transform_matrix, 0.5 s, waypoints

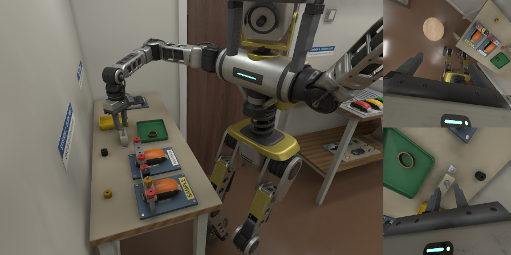R 407 -370 86, 0 0 -100, 90 43 0, 32. L 382 223 475, 0 0 -100, 0 -100 0, 110. Base. Camera 698 435 555, -55 -66 -51, -78 63 1
right matrix: -0.427 0.904 -0.002 0.407 0.904 0.427 0.005 -0.370 0.005 0.000 -1.000 0.086; gripper: 0.032
left matrix: 1.000 0.001 0.000 0.382 0.001 -1.000 -0.001 0.223 0.000 0.001 -1.000 0.475; gripper: 0.110
base: 0.000 0.000 0.000

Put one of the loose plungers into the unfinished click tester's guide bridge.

right matrix: -0.436 0.900 0.003 0.406 0.900 0.436 -0.001 -0.369 -0.002 0.002 -1.000 0.051
left matrix: 1.000 0.001 0.001 0.381 0.001 -1.000 0.000 0.223 0.001 0.000 -1.000 0.475
